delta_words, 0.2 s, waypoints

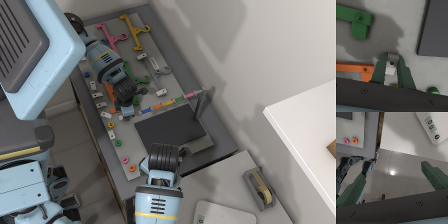R 50 992 335, -1 100 0, 77 1 -64, 110. L -77 1266 728, 0 100 0, 29 0 -96, 20. Base. Camera 2072, 7 86 51, 100 -8 0

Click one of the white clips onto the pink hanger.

R right 0 L up 11 close 20 B500500500
